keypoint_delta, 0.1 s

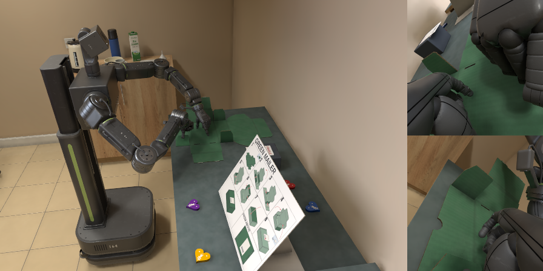R -123 881 1425, 2 99 10, 22 -10 97, 32, tips 13 9 91, 13 70 91, 5 37 63, -8 34 56, -18 33 50. L -32 891 1471, 1 100 -1, -60 1 80, 61, tips 12 11 103, 13 -88 104, 5 -37 63, -8 -33 56, -18 -33 50. Base. Camera 1662, -2 53 85, 100 3 0

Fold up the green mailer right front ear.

R501501500502500504500501496t500500500i500500499m500500499r501500500l500500499 L500514500505499490488501514t510483504i502513503m500500501r500500500l500500500 B500500500
